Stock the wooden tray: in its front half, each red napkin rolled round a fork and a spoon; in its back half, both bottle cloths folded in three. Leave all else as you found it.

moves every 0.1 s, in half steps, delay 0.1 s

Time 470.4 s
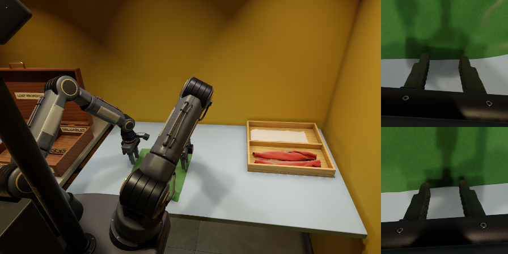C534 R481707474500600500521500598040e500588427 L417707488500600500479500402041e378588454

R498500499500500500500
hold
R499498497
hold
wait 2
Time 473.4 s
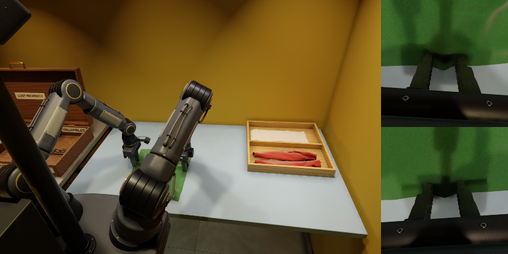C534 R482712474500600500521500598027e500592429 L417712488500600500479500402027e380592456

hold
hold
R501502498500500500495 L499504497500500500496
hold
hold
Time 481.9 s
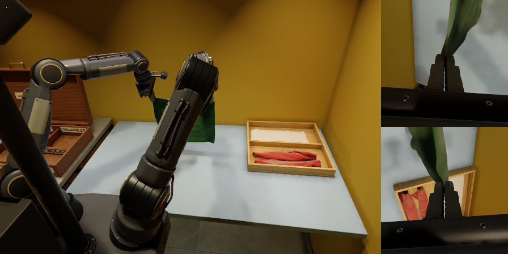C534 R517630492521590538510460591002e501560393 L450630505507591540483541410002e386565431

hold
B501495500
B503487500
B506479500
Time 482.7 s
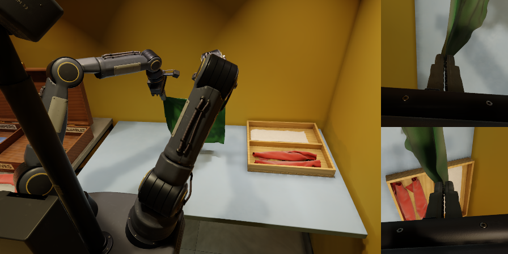C534 R532629494522590538510460591002e514560395 L465630506508591540483541410002e399565433

B515445500
B516440500
B517436500
R501500498 B517435500
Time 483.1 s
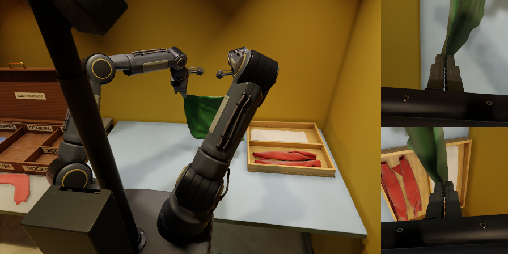C534 R562630496521590538510460591002e545560397 L494630509507591540483540410002e430565435

B518433500
B519433500
B518434501
B517436501
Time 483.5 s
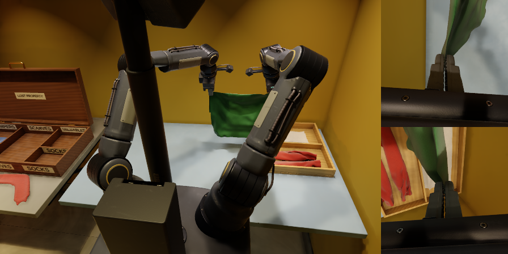C534 R592630499521590538510460591002e576560400 L525630511507591540484540410002e461565438

B516439500
B516442500
B514448500
B513453500
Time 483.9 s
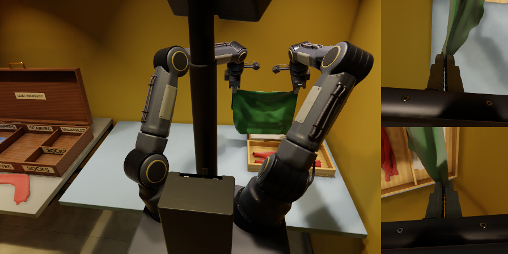C534 R616630501521590538510460591002e596560402 L548630513507591540484541410002e481564439

B511458500
B509465500
B507475500
B505483500
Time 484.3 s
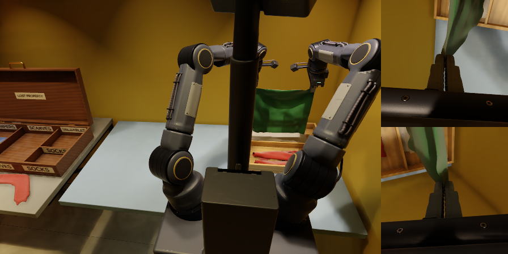C534 R634630503521590538510460591002e618560404 L567630515507591540484540410002e502564441

B503490500
hold
hold
hold
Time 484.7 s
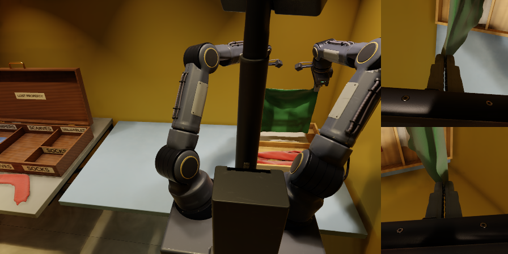C534 R636630503521590538510460591002e620560404 L569630515507591540484540410002e505564441

hold
hold
hold
hold
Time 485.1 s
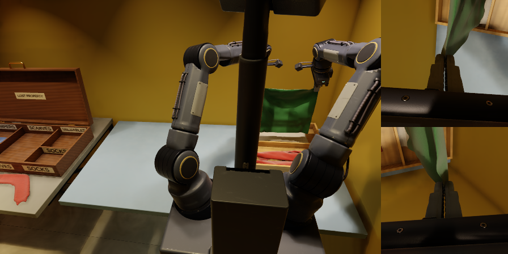C534 R637630503521590538510460591002e620560404 L569630515507591540484541410002e505565442

hold
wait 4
R497504497 L497504497
R498510495 L498510495
R500518494499500497500 L500520496
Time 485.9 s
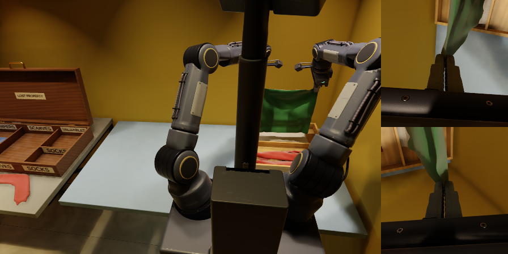C534 R636631503521590538510460591002e620560404 L569631515507591540484541410002e505565442

R500524494 L500526494
R500528494501500498500 L500528494
R501528492501500498500 L500528494
R501528492 L501528492
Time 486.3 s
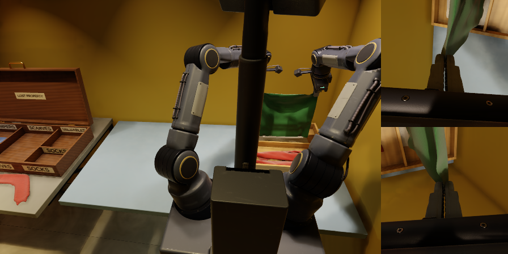C534 R637636502522590537510460591002e621561404 L570636514507591540484541410002e506565442

R501526492 L501528492
R501528492 L503526493
R502526494 L500526494
R503526499 L503526499
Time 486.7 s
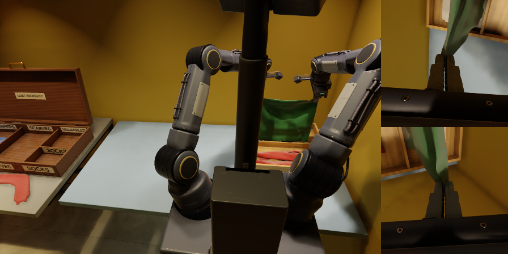C534 R638643501523590537510460591002e621562405 L571643513507591540484540410002e507566442

R505524504 L505526504
R508518512 L508518512
R509510521 L509510521
R510506525503500499500 L511506523503500499500
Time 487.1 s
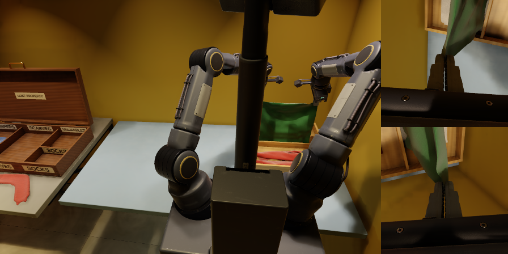C534 R640648503523590537510460591002e623564408 L572648515507591540484540410002e510569444

R510502525505500498500 L510504525505500498500
R508500524 L507502526505500498500
R507502526504500500500 L507502526504500500500
R505506527504498500500 L505508526504500500500
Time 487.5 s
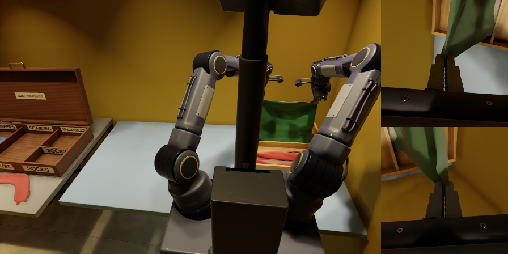C534 R642649509523589540509458590002e624567413 L575649521508590542484543411002e513574448

R504510525505498498500 L503510527505500498500
R502514522505500498500 L502514524505500498500
R501516520504500500500 L500516522504500500500
R501518520504498500500 L502520518504500500500
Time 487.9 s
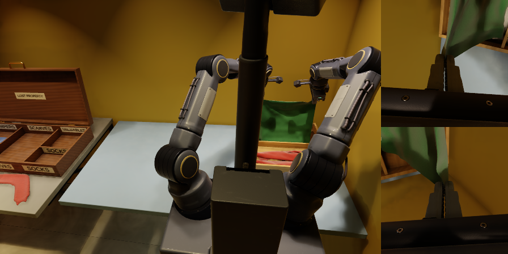C534 R644653515523588542508455589002e624571417 L576653527508589545484546413002e515578450

R502518518 L502520518504500500500
R502522518504500500500 L500522517504500500500
R502520518505500498500 L500520517
R500520517 L501520515503500499500
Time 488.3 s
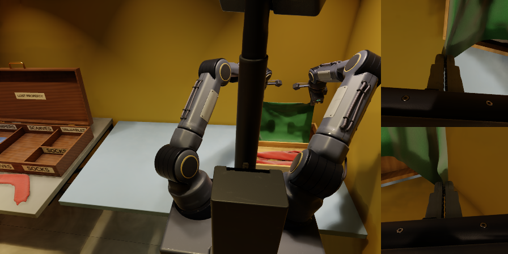C534 R645658519524586545507452588002e625574421 L577658531508588547484548414002e517582452

R500520517504500500500 L500522517504500500500
R500520517504500500500 L501520520505500498500
R502520518504500500500 L502520518505500498500
R501520520504498500500 L502520518504500500500
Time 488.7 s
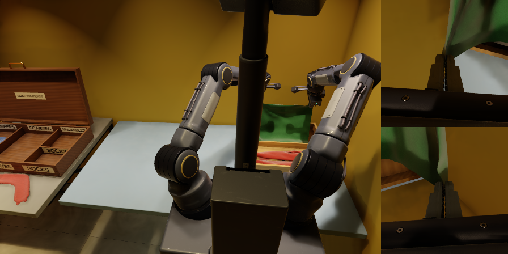C534 R645663524524585547507450586002e625578425 L578663536509586550485551415002e519586454

R502518518 L501520520504500500500
R501518520504500500500 L501520520
R501520520505500498500 L499520519504500500500
R500520517 L500520517504500500500
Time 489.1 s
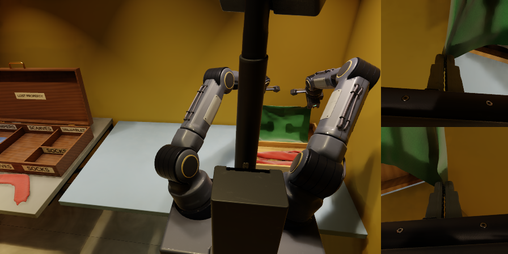C534 R646667528524584549507448585002e625581428 L579667540509585551485552416002e521590456

R501518520504498500500 L502520518505500498500
R501518520504498500500 L502520518
R502520518504500500500 L502520518504500500500
R501514513 L501516513
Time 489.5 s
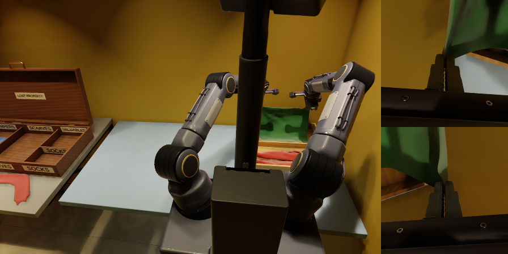C534 R647672532524582551506446584002e625586432 L580672544510584554485555418002e522596458

R499510508503500499500 L499508508503500499500
L497502503
hold
hold
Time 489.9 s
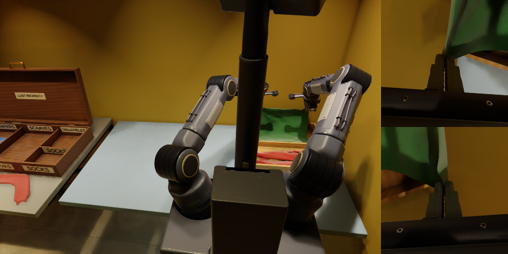C534 R647674534524582553506445583002e625589434 L580674546510583555485556418002e523599459

hold
hold
hold
L499498497
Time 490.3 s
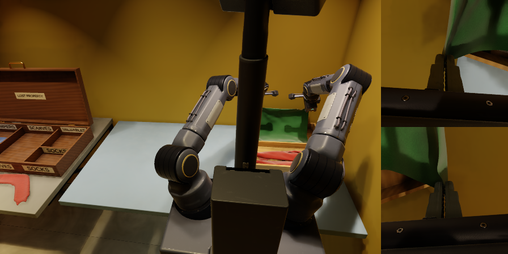C534 R647674534524582553506445583002e625589434 L580674546510583555485556418002e523599459

hold
hold
hold
hold
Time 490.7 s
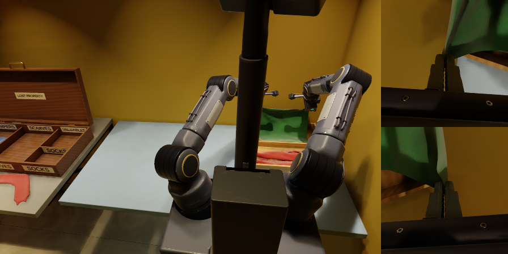C534 R647674534524582553506445583002e625589434 L580674546510583555485556418002e524599459

R498502495 L498500495
R498506489498500499500 L496504488
R496510482 L494510481497500501500
R493510478497500501500 L494512476496500500500
R492512476496500500500 L493514474496500500500
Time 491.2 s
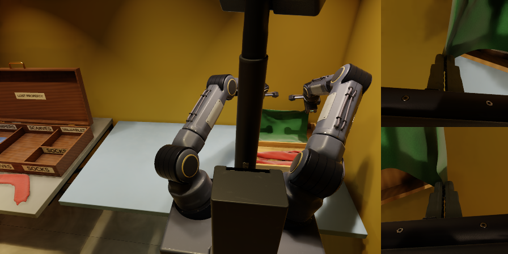C534 R647676532524582552506446584002e625588433 L580675544510583554485555418002e524598458

R495512474496502500500 L493514474496500500500
R493512474496502500500 L495512474496500500500
R493514474496500500500 L495512474496500500500
R495514474496500500500 L493514474496500500500
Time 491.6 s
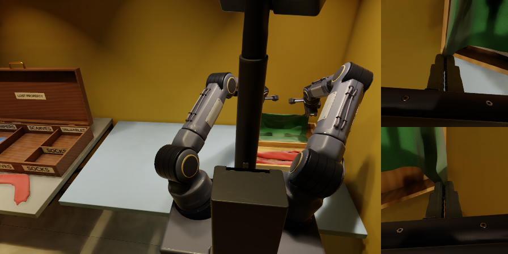C534 R646679527524584549507448585002e625586432 L579679539509585551485552416002e523595458

R495514474494500500500 L495516474496500500500
R494514476494502500500 L494516476493500502500
R493516478496502500500 L494518476
R493518478496500500500 L493518478496500500500
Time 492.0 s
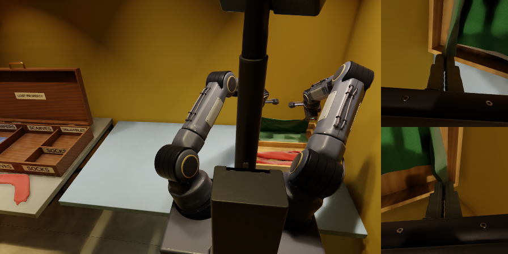C534 R645682522524586545507452587002e625585432 L578682534509587548484549414002e523594457

R494518476493500502500 L496518477494500500500
R496518477493502502500 L495518479493500502500
R494520481496502500500 L494520481493500502500
R495516485496500500500 L495516485
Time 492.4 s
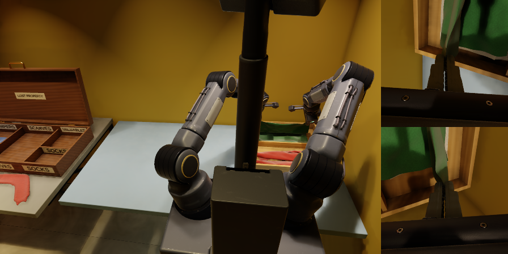C534 R644687517523588541509456589002e625586432 L577687529508589544484545412002e523594457

R495510490496500500500 L495510490496500499500
L496504492
hold
hold
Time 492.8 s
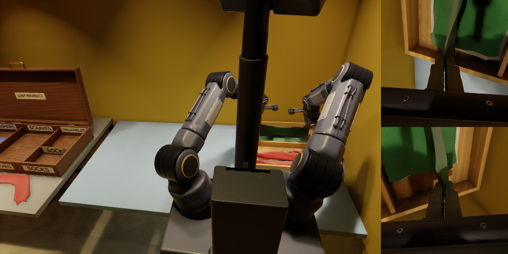C534 R644690515523589539509458591002e625586432 L577690527508591541484542411002e523595457

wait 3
R501498498
hold
hold
R496496499
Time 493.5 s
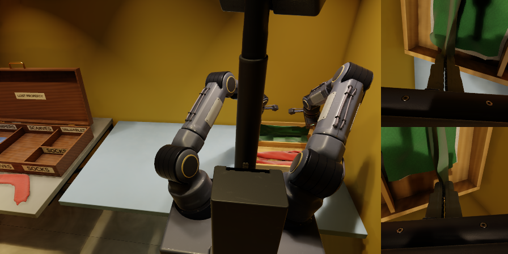C534 R644690515523589539509458591002e625587432 L577690527508591541484542411002e523595457

hold
hold
R497500497 L497500497
R496504492 L496504492499500502500
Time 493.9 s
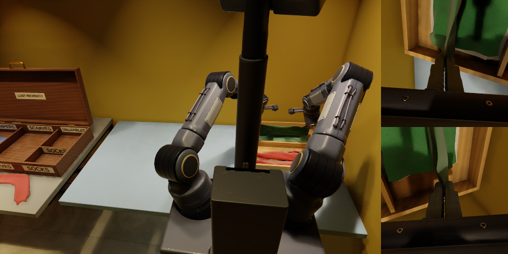C534 R644690515523589539509458591002e625586432 L577690527508591541484542411002e523595457

R496510488 L496510488
R497514486497500501500 L495516485497500501500
R496516482496502500500 L496516483
R496518482 L496516482496500499500
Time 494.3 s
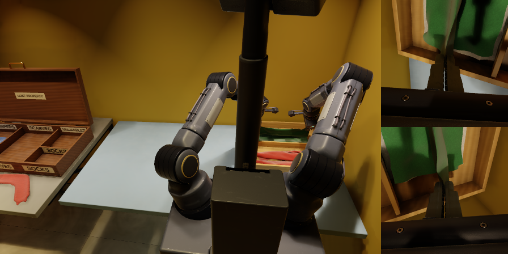C534 R643693512523590537510460591002e625587433 L576693524507591540484541410002e523595457

R494516481498500499500 L494516481
R494516483496500500500 L494516483497500501500
R494516481 L496516482496500500500
R496516482496500500500 L494518481496500500500
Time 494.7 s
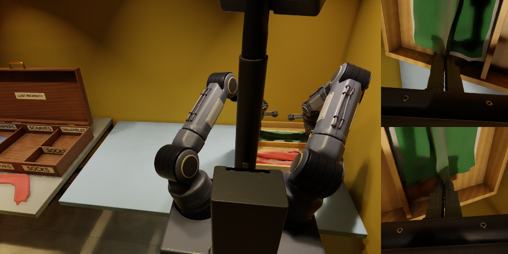C534 R643697509523591535510462592002e624587433 L576696521507592538484539409002e524595457

R496514482496500500500 L494516481496500500500
R494516481 L496514482
R495516479497502501500 L495516479496500500500
R494512481496502500500 L495516479
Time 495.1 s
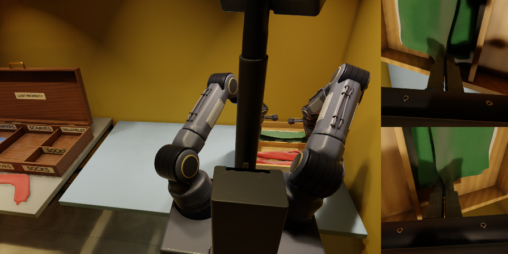C534 R642701505522592533510464593002e624588434 L575700517507593536483536408002e524596457

R496510483 L494512483497500501500
R497508486 L496506488
L496502492498500499500
R497500497 L498500495
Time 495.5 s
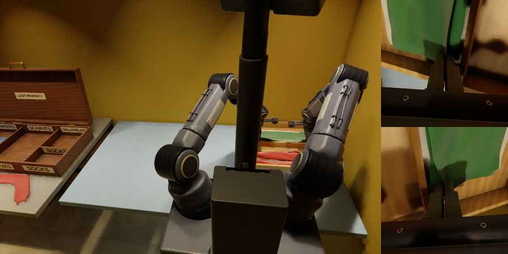C534 R642703502522592531511466593002e624588434 L574703514506594534483534408002e525596457

hold
hold
R498494499500500500510 L498496499500500500510
R498492499500500500512 L497494501500500500512
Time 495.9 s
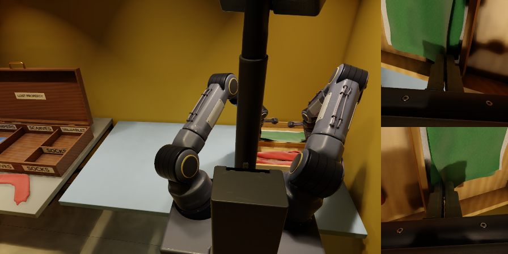C534 R641703502522592531511466593002e623588434 L574703514506594533483534407002e525596457

R499492502 L497494501
L498494499
R498496499 L498496499
hold
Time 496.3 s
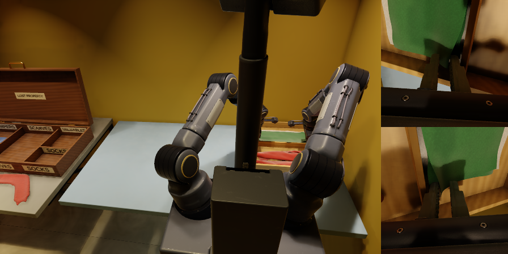C534 R642702503522592531511466593014e624588434 L574702515506594533483534407014e524596457

hold
hold
hold
R498488499500500500503 L498488499500500500503
R498478499500500500509 L498478499500500500509
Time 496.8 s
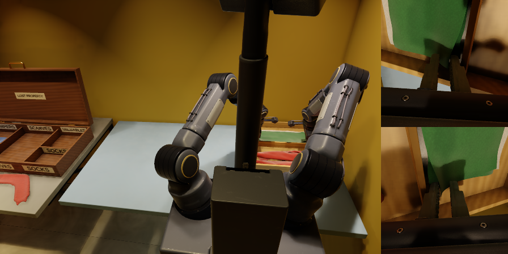C534 R642702503522592531511466593014e624588434 L574702515506594533483534407014e524596457

R497464497498500499500 L499466497
R497456497497500501510 L497456497498500499512
R496450499496500500500 L496450499496500500500
R496452499493502502508 L496452500493500502507
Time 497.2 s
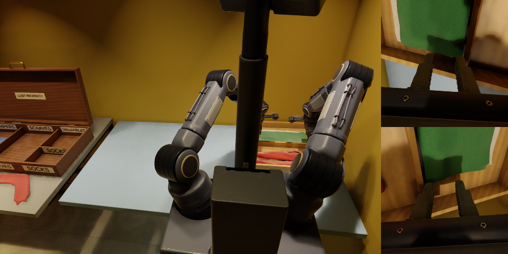C534 R641695503522593530511467594031e625584431 L574695515506594533483533407032e522592456

R494450500493502502500 L496450500493500502500
R494450498493502502507 L494452498493500502507
R494450498494500500500 L497450497494500500500
R496452499494500500506 L495452496494500500506
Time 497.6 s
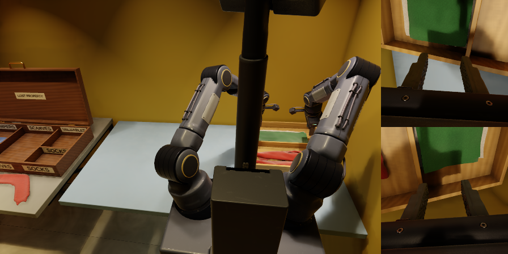C534 R641685503521594525513472595046e625580427 L574685515505596528483528406046e518588456

R495452496494502500500 L494452498495500502500
R495452496496502500506 L494452498495500502506
R495450496495500502500 L496450494494500500500
R496454494495500502500e504492489 L496454494496500500500
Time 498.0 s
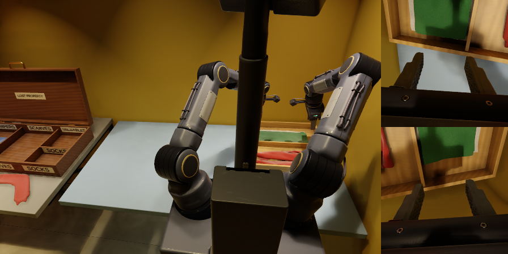C534 R640675502521595521514476596058e624576424 L573675514504597524483524405058e515584455

R495460496496502500500e504494491 L495462496496500500500
R497474497 L497474497
R496486499 L496486499
R499494497500500500503 L497496497500500500503
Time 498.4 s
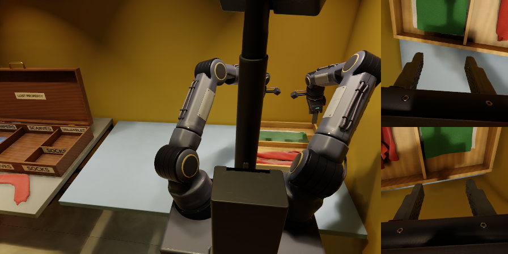C534 R640667502520596518514479597058e624574421 L573667514504598521483521404058e513582455

hold
hold
R496498499 L498498499
hold
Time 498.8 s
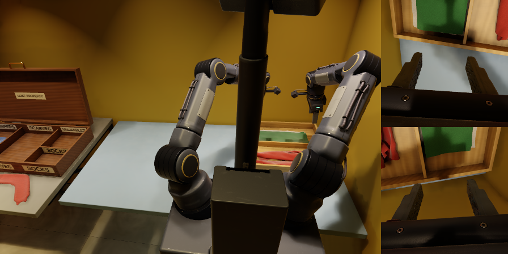C534 R640666502520596517514479597061e624574421 L573666514504598520483521404061e513582454

hold
hold
R495488492500500500506 L495488492500500500506
R491474484500500500519 L491476484500500500520
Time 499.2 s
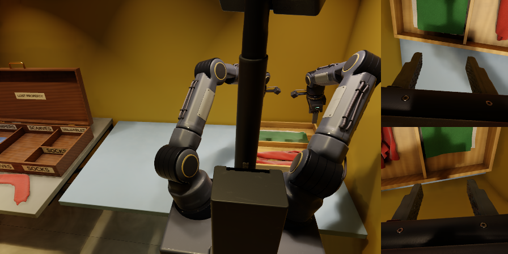C534 R640666502520596517514479597061e624574421 L573666514504598520483521404066e513582454

R486458474499500502500 L486460474
R483450466497500501529 L481450465497500501510
R481450461497500501500 L479448460
R477452459499500502524 L479452458498500499506
